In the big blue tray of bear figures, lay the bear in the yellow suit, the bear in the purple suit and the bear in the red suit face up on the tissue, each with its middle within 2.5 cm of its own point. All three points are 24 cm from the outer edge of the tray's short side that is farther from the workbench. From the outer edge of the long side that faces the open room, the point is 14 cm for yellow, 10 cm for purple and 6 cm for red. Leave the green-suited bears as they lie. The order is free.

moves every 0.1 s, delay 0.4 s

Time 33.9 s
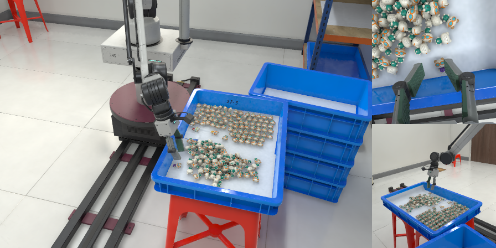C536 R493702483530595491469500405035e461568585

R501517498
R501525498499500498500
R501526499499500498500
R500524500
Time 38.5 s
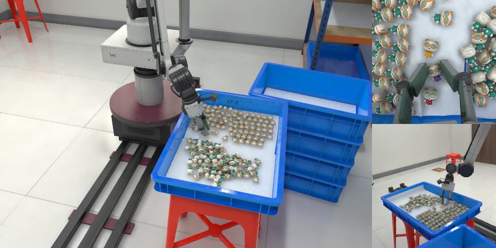C536 R520713531540592495487500401022e476560594

hold
hold
hold
R500487500
R500473500500500500510
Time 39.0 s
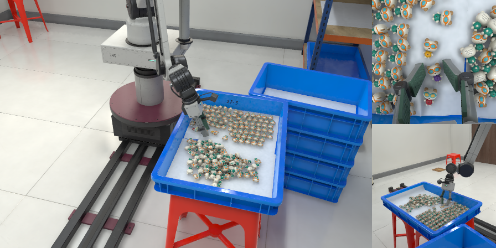C536 R520713531540592495487500401032e476560594

R499453503
R497441507500500500527
R494435514
R491437520499500500520
R489447523
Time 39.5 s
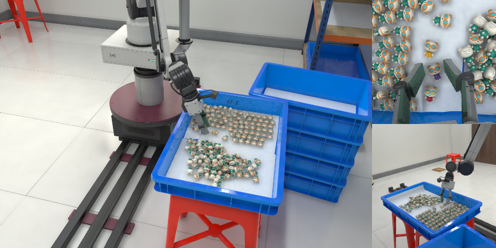C536 R520708531540592495487500401038e475558596

R490459522
R493475515
R496488508
hold
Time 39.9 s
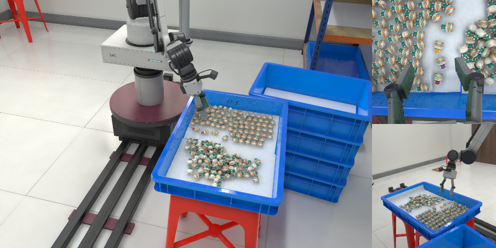C536 R518689535539592495487500401070e470544609

hold
hold
hold
hold
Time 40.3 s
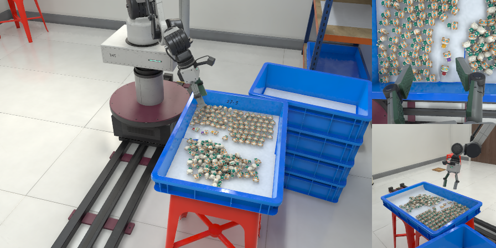C536 R516680540539592494487500401070e467536620

hold
hold
hold
hold
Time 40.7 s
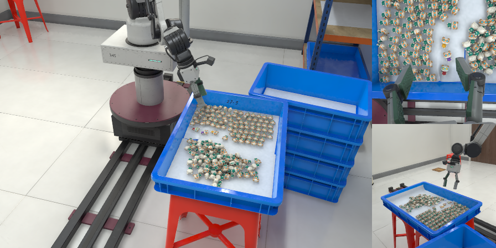C536 R516680540539592495487500401070e467536620

hold
hold
hold
hold
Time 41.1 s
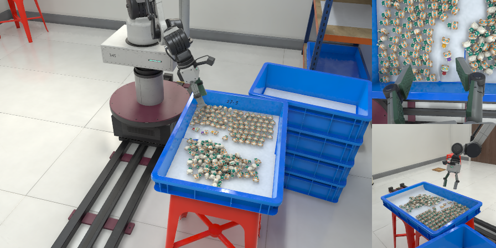C536 R516680540539592495487500401070e467536620

done
